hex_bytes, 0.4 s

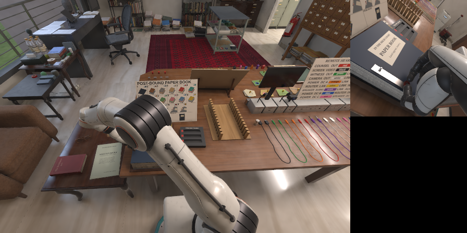R -226 712 441, 0 100 0, 100 0 4, 0, tips 24 50 155, 26 81 156, 9 62 96, -14 59 86, -31 57 77. Base. Camera 802, 0 73 68, 100 0 0

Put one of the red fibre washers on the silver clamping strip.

80080384C800800800FFF800800800800800800800800800800800800800800800800800800
